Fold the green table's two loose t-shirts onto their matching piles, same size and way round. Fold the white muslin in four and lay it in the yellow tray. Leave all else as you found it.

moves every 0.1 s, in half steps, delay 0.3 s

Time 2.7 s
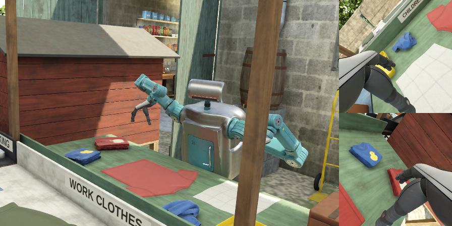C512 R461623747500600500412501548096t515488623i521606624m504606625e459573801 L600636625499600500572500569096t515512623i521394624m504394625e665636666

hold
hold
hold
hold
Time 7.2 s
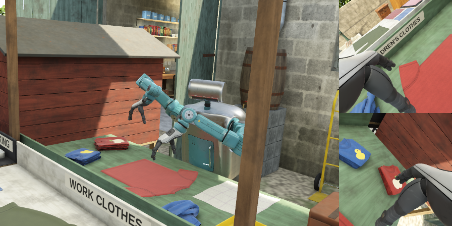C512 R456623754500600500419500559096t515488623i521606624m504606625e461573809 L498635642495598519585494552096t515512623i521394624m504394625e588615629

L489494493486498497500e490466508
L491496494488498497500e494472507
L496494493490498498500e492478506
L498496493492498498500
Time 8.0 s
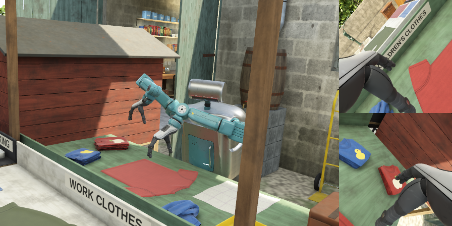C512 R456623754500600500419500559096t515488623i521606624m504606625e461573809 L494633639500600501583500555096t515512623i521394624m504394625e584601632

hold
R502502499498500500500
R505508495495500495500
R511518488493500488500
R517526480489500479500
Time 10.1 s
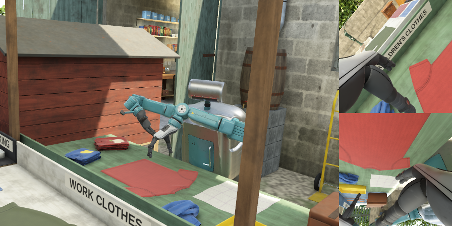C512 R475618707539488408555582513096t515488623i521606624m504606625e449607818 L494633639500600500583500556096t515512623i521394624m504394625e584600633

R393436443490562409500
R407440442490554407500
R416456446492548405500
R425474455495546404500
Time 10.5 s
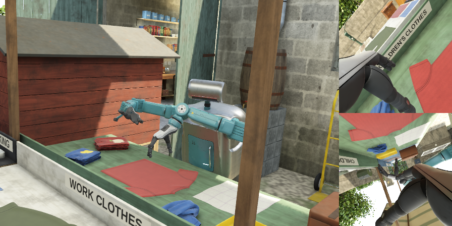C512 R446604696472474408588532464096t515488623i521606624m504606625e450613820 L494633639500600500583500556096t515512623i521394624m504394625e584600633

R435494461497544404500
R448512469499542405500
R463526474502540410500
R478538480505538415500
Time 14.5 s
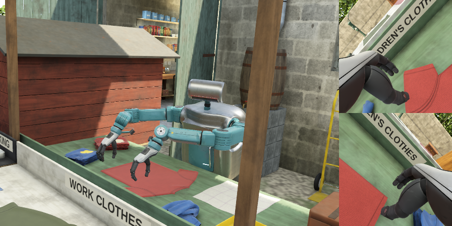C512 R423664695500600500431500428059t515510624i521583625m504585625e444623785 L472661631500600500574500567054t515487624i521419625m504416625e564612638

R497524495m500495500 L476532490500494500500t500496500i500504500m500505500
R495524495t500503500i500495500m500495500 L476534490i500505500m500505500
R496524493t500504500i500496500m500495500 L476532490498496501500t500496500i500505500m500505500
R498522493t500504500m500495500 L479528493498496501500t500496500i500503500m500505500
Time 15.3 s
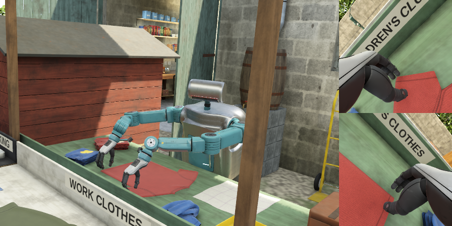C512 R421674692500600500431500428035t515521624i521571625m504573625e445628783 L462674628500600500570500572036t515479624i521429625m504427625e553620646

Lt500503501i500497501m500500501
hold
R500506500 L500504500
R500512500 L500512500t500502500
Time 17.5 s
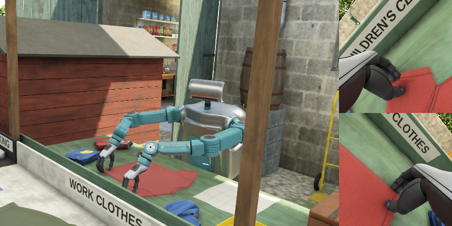C512 R422679693500600500431500428028t515526624i521569625m504569625e445630783 L462679628500600500569501572018t516468623i521437624m504433624e553624647

R503500503i499492498m500494499 L503504505m500502500
L505504503t500498500i500504500
R501500502i499492498m500497500 L505504503m500502501
R501500502t501507498 L503504503
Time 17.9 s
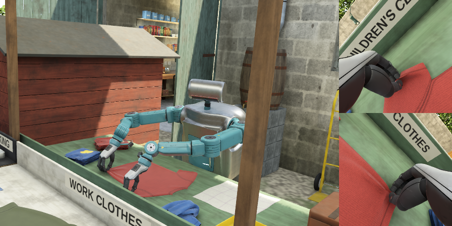C512 R422680694500600500431500428000t517544619i521558622m504560622e445630784 L463680629500600500569501572001t516458620i520443623m504440623e553624647

R501500502m500498500 L503504503t500495499i500506498m500503500
R501500502t500506498i500492498m500498500 Le500494498
Rt500505499i500493498 L501504502t500496499i500505499
Rt500504499 L501504502t500497499
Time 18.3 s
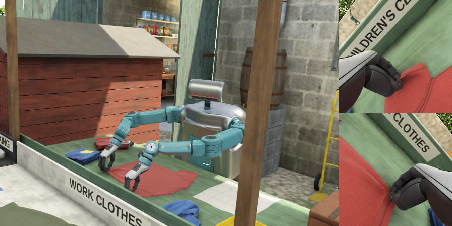C512 R423680694500600500431500428000t516544620i520557623m504557623e445630785 L463679629500600500569501572001t516458621i520444624m504441624e554624646

R500502500t500503500i500495499m500500501 Lt500498500i500504499
Rt500501500i500496499 Lt500499500
Rt500502500i500495499 Lt500498500
R502502500t500503499i500494498m500499500 Lt500496498i500505498m500502500
Rt500505499i500493498m500498500 L502504500t500493498i500507498
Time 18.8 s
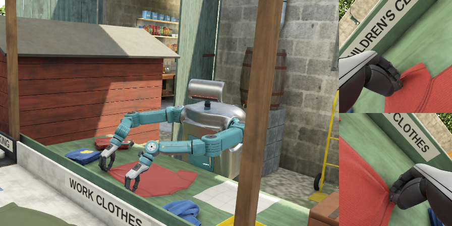C512 R423679694500600500431500428000t516543621i521557624m504556624e445630785 L464679630500600500569500572000t516458622i521444624m504443624e554623646

Rt501509497i500491497m500497499 Lt501488495i499510496m500504499
R500502502 L502504500t501487495i499511496
Rt501512495i499489496m500496498 Lt502484493i499513495m501505498
Rt501517492i498485494m500495498 L502504500t502482492i499515494
Rt501518492i498484494m500495498 Lt502481491m500504498
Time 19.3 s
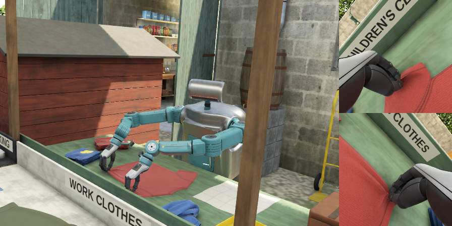C512 R423679694500600500431500428000t516543622i521556625m504555624e445630785 L464679630500600500569500572000t516458622i521445624m504444624e554623646

Rt502519491i499484493m500495498 Lt502480491i499516493m500504498
R500502500i500483493
Rt502520491m501495498
Rt502520491m501495498 Lm500505498
hold
Rm500494497
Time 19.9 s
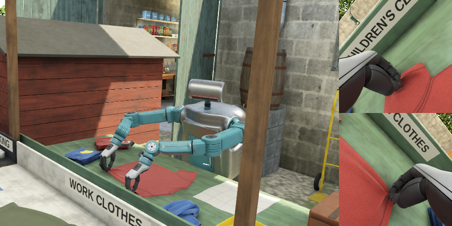C512 R423679695500600500431500428000t516543622i521556625m504552623e445630786 L464679630500600500569500572000t516458622i520445624m504447623e554623646

Ri499482492 Li500517493
Rt502521490 Lt503480491
hold
Ri493487494 Lt502479491m501505498
Li494513494
hold
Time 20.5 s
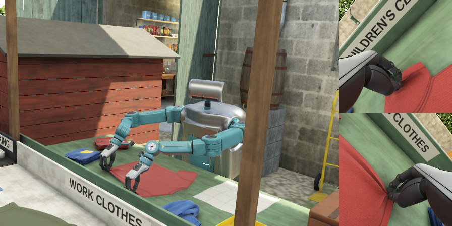C512 R423679695500600500431500428000t517544622i528551624m504552624e445630786 L464679630500600500569500572000t516458622i525448624m504447623e554623645

Ri496486493 Li495515493
Lt504479490
Lm500507497
Li502517493
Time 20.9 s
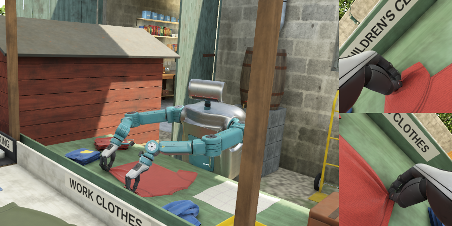C512 R423679695500600500431500428000t515545622i523553624m504553624e445630786 L464679630500600500569500572000t514457622i520446625m505446624e554623646

hold
R500500500 L502498500500500500500
R500494500498500501500 L503490503498502501500i502517492
R500490502495502503500 L503480503497502503500
R501486502497502503500 L505474505497500503500i500517492
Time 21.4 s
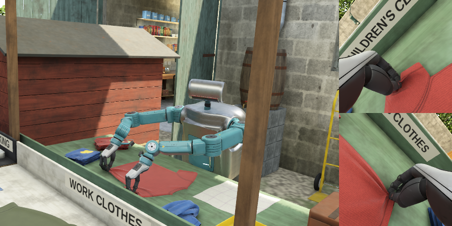C512 R423679695500600500431500428000t515545622i524553624m504553624e445630786 L464679630500600500569500572000t512457622i518446625m504445624e554623646

R502486500497502503500 L507472506497500503500
R502488500497502503500 L506474508497502503500i493514494
R503488505495500505500 L508472510495502503500t503479490i493511495
R505488505495500505500 L512468511495500503500i495513494
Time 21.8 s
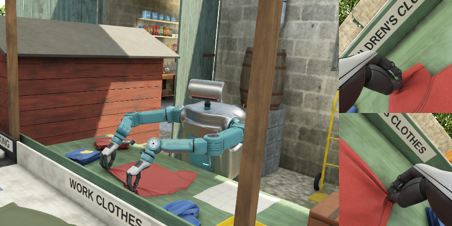C512 R424677695498600498430497429000t515545622i524553624m504553624e445630787 L465675631498600498570503572000t515456622i527450624m504447624e556621644

R504488507495500505500 L517466516495500505500i498516492
R507488506495500505500 L520468519495500505500i495514493m501509496e522478487
R508488508495500505500 L523470522495500505500i494511494e522478487
R508490510495500505500 L525472525495500505500e524482487
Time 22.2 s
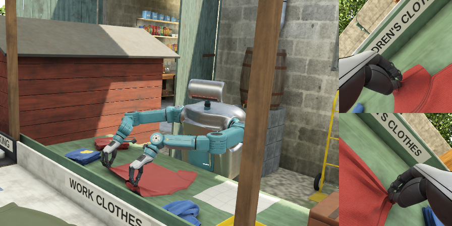C512 R424674696495600494430492429000t515545622i524553624m504553624e445630789 L467668633495600494570508571000t513456622i526450624m504446624e559618642

R510492509495500505500 L524478527495500505500
R510492509495500505500 L526482527495500505500i495513494
R510496511495500505500 L528486530497500505500
R512496511494500507500 L530488530497500505500
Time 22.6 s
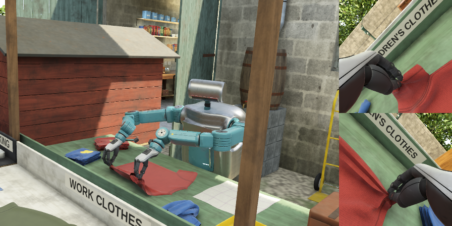C512 R426672697491599490430486430000t515545622i524553624m504553624e445629792 L472662638490599490570514570000t513455622i524450624m505445624e564614639

R511496513494500507500 L533490535495500505500i501516493
R511496513495500505500 L535492535495500505500e514494493
R508498508e499494512 L525496525497500503500t508478490i501516492e509492496
R505500503 L510500511
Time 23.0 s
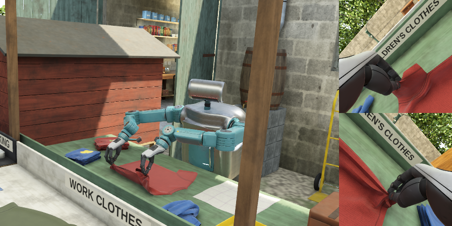C512 R428670699486598486431480430000t515545622i524553624m504553624e445630796 L478659644486598486569520570000t509456622i518448625m505445625e569613636

hold
R500502500500500500500
hold
R500500500
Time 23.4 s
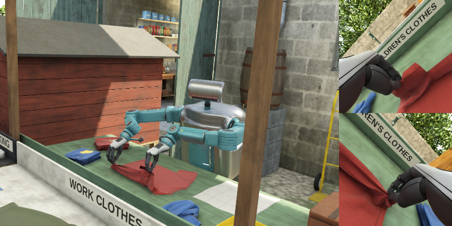C512 R430670701484597484431478431000t515545622i524553624m504553624e445629799 L482658648483597484569523569000t511456622i520449625m505445625e571611635

hold
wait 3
R505500505498500501500 L513504514498500501500
R510502511497500505500 L527506525495500503500
R511504513497500505500 L530510530495500505500
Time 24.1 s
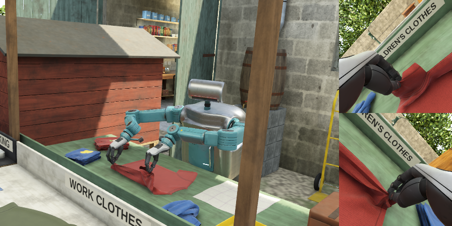C512 R430670701484597484431478431000t515545622i524553624m504553624e445629799 L482658649484597485569522569000t511456622i520449624m505445625e571611635

R512504511495500503500 L528512530495500505500
R512504511495500503500 L528514530
R512504511495500505500 L526514527497498503500e500504500
R510506511497500505500 L527518525495498505500e498506501
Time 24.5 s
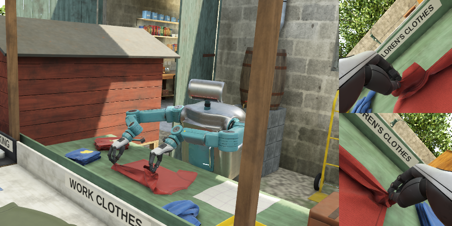C512 R431670703481597482432474431000t515545622i524553624m504553624e445630801 L487660654481596482568526568000t511456622i520449624m505445625e572613635

R510508511497500503500 L526520527495500503500
R510508511495500503500 L524524527495500503500
R510508511495500505500 L523526524495500503500
R510508509495500505500 L519528521497500503500
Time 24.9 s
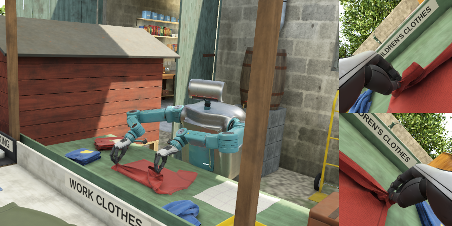C512 R434671705478595479433470432000t515545622i524553624m504553624e446631804 L493663659478595478567531568000t511456622i520449624m505445625e572614635

R508508508497500505500 L516526518497500503500
R506510508497500503500 L515524516495500505500
R504508507495500503500 L513522514495500505500
R505508505495500505500 L510520511495500503500e491510504
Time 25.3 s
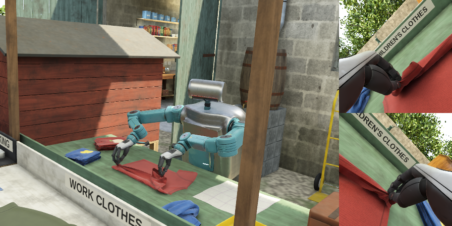C512 R436673707475594475434465434000t515545622i524553624m504553624e447633807 L498668664476594476566535567000t511456622i520449624m505445625e571619635

R505508505497500505500 L510520509495500503500e493510504
R505508505497500503500 L506518508497500505500e495514503
R505508503495500503500 L505518505497500505500e495514503
L503512503
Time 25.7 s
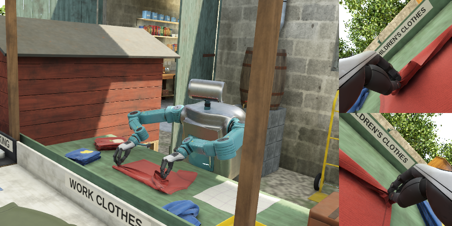C512 R437675708472592472435461435000t515545622i524552624m504553624e448634809 L500673667473592472565539565000t511456622i520450624m505445625e569622636

R500502500500500502500
hold
hold
Rt503519491i496486494 Li499515493
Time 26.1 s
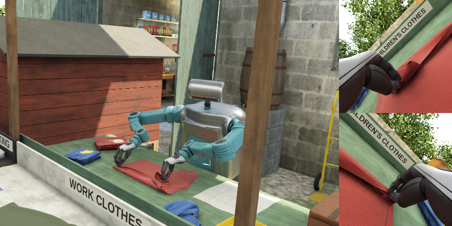C512 R437676709470591470436458436000t515545622i524552624m504553624e448636810 L501676668470591470564542565000t511456622i520450624m505445625e568625637

Rt502513495i496490496m500496499 Lt506485494i500510495m500507497
Rt501501499i497498499m500501500 Lt505497500i499500499m499502499
Rt501493502i499504501m500504501 Lt504506502i498493501m499498500
Rt501491502i500505501m501504501 Lt505508502i499492501
Rt502492502m501504501 Lt505508502i500494501
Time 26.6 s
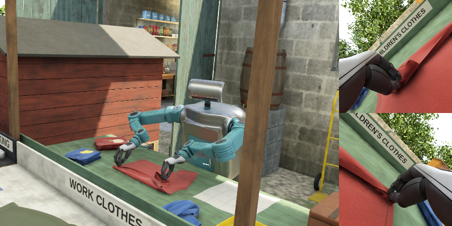C512 R437676709470591470436458436000t514545622i522553625m504553624e448636810 L501676668470591470564542565000t511456622i523451624m505445625e568625637

Rt501494501i500504500m500504501 Lt502506501i500496501m500498500
Rt500496500i500503500 Lt500504500i500497500m500497500
hold
hold
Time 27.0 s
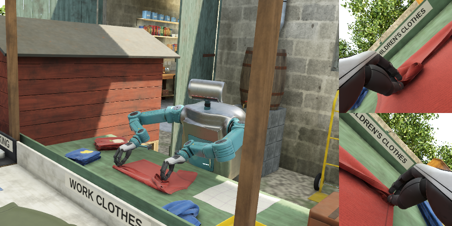C512 R437676709470591470436458436005t515537624i521557625m504557625e448636810 L501676668470591470564542565005t515463624i521443625m504443625e568625637

Rt500498500i500502500m500503499 Lt500502500i500498500m500497500
Rt500497500i500503500 L502498500t500503500i500497500m500497500
R501498502m500503500
hold
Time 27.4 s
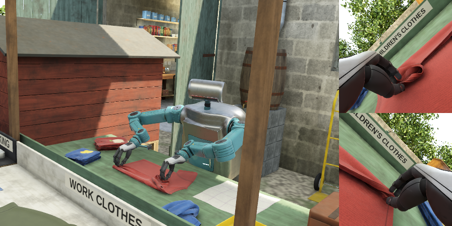C512 R437676709470591470436458436012t515533624i521560625m504560626e448636810 L501676668470591470564542565012t515467624i521440625m504440625e568625637

Rt500497500i500503500m500503500 Lt500502500i500497500m500497500
Ri500503500m500503500 Lt500503500i500497500m500497500
R500498500 L501498502m500497500
Rt500496500i500504500m500504500 Lt500505500i500496500m500496500
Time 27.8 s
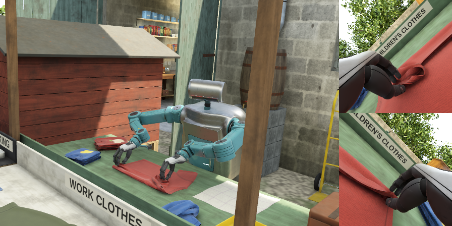C512 R438676709470591470436458436018t515530624i521563625m504563625e448636810 L501676668470591470564542565018t515470624i521437625m504437625e568625637

R502498500t500497500i500503500m500503500 L501498502t500503500i500498500m500497500
R503496503t500497500i500503500m500503500 L503496503t500503500i500497500m500497500
R506494508t500497500i500502500m500502500 L508496508t500502500i500498500m500498500
R510494511i500502500m500502500 L512494511t500502500i500498500m500498500
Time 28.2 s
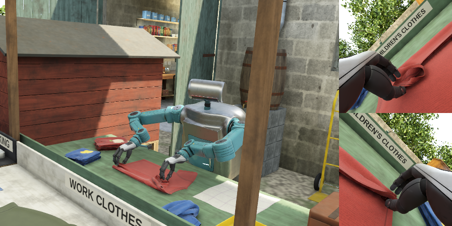C512 R438676709470591470436458436025t515527624i521567625m504567625e448635810 L502675668470591470564542565026t515474624i521433625m504433625e568625637

R513492514i500502500m500502500 L513492514t500502500i500498500m500498500
R513490514 L515490516
R513488514500500498500 L515488516
R511486513505500495500 L513484514505500495500
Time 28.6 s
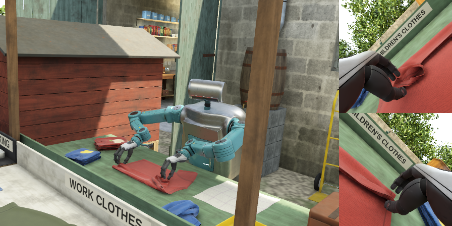C512 R439674711470591470436458436031t515524624i521570625m504570625e449635811 L504674670470591470564542564031t515476624i521430625m504430625e568625637

R512480511511500490500 L510480511511500490500
R512474511511500488500 L510476511512500486500e503478497
R512470511511500488500 L510472511512500486500e503472497
R511464513514500487500 L510464511513500489500e505460497
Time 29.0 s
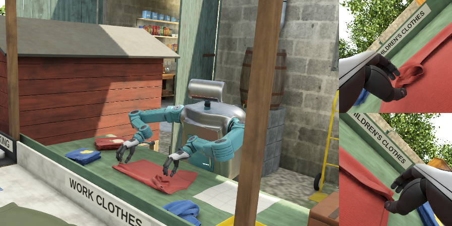C512 R442672714472592473435461435033t515523624i521571625m504571625e449633813 L507671673472592473565539566033t515477624i521429625m504429625e567625637

R512460511514500487500 L508462508513500489500e505446497
R514456512513500489500 L508458508512500486500e504438499
R512458511511500488500 L508458508511500488500e508442500
R506472508508500492500 L505472505508500494500e508462500
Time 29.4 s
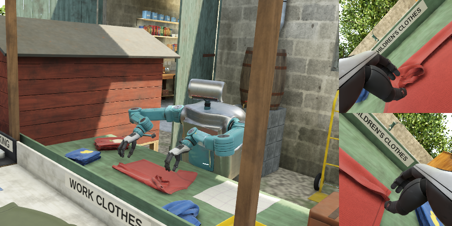C512 R445665717481596481432474432033t515523624i521571625m504571625e448628813 L509664676481596481568527568033t515477624i521429625m504429625e568619637

R503490503
R500498500500500500500
hold
L499502498t500502500i500498500m500498500
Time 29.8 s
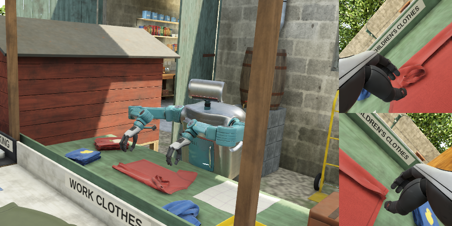C512 R447658719488599488431483430033t515523624i521571625m504571625e447624811 L511658677487598488569518570033t515477624i521429625m504429625e569607636

L485508486503498497500
L471514476505498495500t500503500i500498500m500498500
L468518471508498494500i500498500m500498500
L470518472508496494500t500503500i500497500m500498500
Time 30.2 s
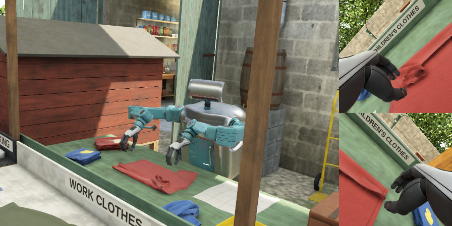C512 R447657719488598488431483430033t515523624i521571625m504571625e447624811 L510658677488599488569517570035t515478624i521428625m504428625e569607636

L471518474506496493500m500497500
L472518479505496495500t501503500i500498500
L476518482507496496500t501503500i500498500m500497500
L482518483508498494500i500498500
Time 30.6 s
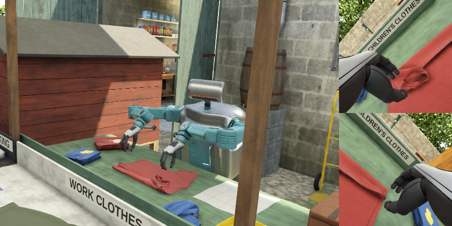C512 R447657719488598488431483430033t515523624i521571625m504571625e447624811 L504662671493600493568510573040t515481624i521425625m504426625e571610636

L488518489506498493500t500503500i500497500m500497500
L492518492505496495500e496502501
L495520497
L498522500
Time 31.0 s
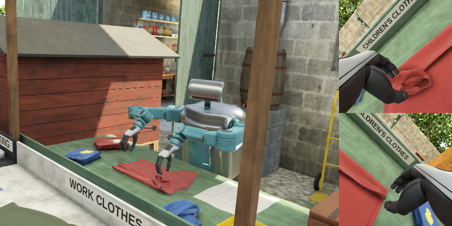C512 R447657719488598488431483430033t515523624i521571625m504571625e447624811 L499666667498600498567503574046t515483624i521423625m504422625e570613636

R500500500 L502524500
L502526500
L500526500
L500522500
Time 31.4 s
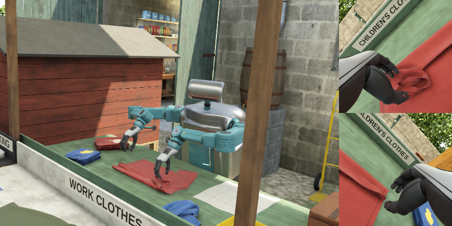C512 R447657719488598488431483430033t515523624i521571625m504571625e447624811 L498670667500600500566500575049t515485624i521421625m504421625e569614636

L500516500
L500510500t500498500i500502500m500502500
L500506500t500495500
L500502500498500501500t500497500m500502500
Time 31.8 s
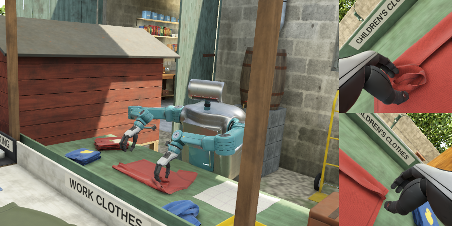C512 R447658719488598488431483430033t515523624i521571625m504571625e447624811 L498676667500600500566500575049t515485624i521421625m504421625e569617636

L501500502t500497500i500502500
L503500503498500501500t501490499i500507499m500504499
L503502503497500503500t501480496i499513498m501508498
L503502503t502474492i499518496m501511497
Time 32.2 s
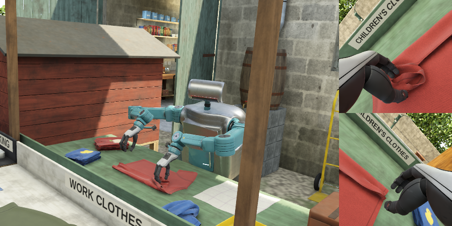C512 R447658719488598488431483430033t515523624i521571625m504571625e447624811 L498677667499600499566501575044t515482624i521423625m504423625e569618636

L503500505498500501500t501479494i499515497m500510498
L505500505498500501500t501489497i500509498m500507499
L505500505497500503500t500498501i500503500m500505500
L505502503t500502502m500503501
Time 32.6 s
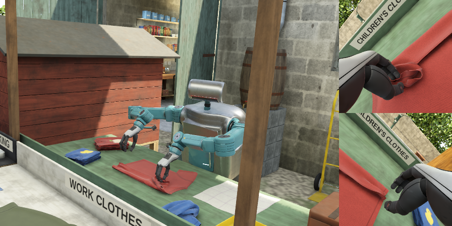C512 R447658719488598488431483430033t515523624i521571625m504571625e447624811 L499677667497600497566504575010t517460619i520439622m505432623e569619636

L505502505498500501500t499503502i500500501
L505500505498500501500t499503502m500501501
L505500505498500501500t499503502m500501501
L505500505497500503500t500501501m500502500
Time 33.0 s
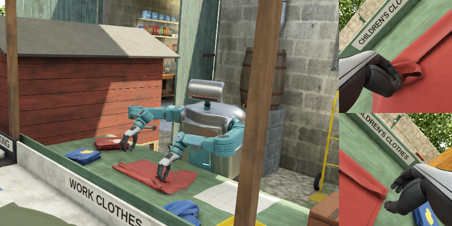C512 R447658719488598488431483430033t515523624i521571625m504571625e447624811 L500677668496600496566506575001t517456620i520443622m504438623e568619636

L505500505t500498500i500502500m500503500
L505500505498500501500t500496499i500504500
L503502503498500501500t501491497i500507499m500504499
L503502503498500501500t501488495i500509497m500505498
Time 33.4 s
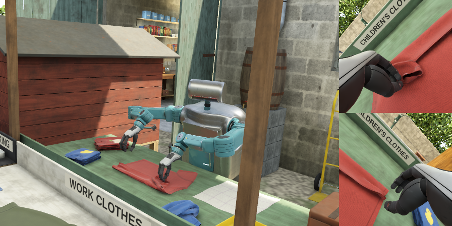C512 R447658719488598488431483430033t515523624i521571625m504571625e447624811 L501677670494600494566509575003t516459622i520443623m504440624e568620636

L503500503498500501500t502487494i500509496m500506498e497494503
L503500503497500503500t502487495i500510496
L501500502497500503500t502487494i499511495m500504499
L501502502498500501500t503486494i499512495
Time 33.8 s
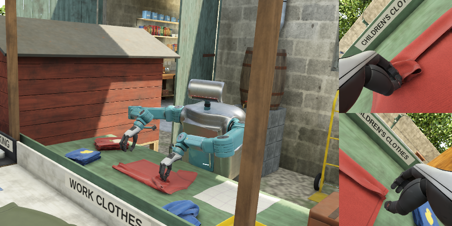C512 R447658719488598488431483430033t515523624i521571625m504571625e447624811 L502677670493599492565511575000t516454620i521446623m504445623e568620637

L500500502i499513495m500504499
L500500500498500501500
L501500502493500504500t503486494i498514495m500504499
L505500505489500510500i498514494
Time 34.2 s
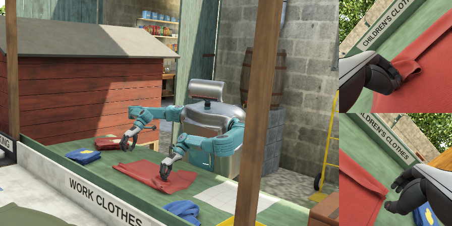C512 R447658719488598488431483430033t515523624i521571625m504571625e447624812 L502677671491599490565514575000t515452620i521445624m504447622e567619637

L506500508486500513500t503485493
L510500509485500513500t503485493i498515494m501504499
L511500513485500513500
L513500515485500513500t503485493i497515493
